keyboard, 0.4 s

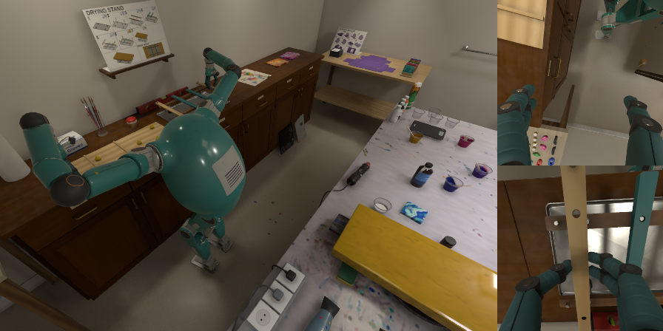R -261 749 1680, 1 100 0, -63 1 -78, 18, tips 0 -18 145, 12 17 147, -12 18 146. L -707 664 681, -1 100 1, 88 1 -48, 126, tips 0 75 145, 12 -74 146, -12 -74 147. Base. Camera 1007, 0 67 74, 100 0 0

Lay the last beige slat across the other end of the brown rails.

R> d10 f9 w24 e1 j2 x15
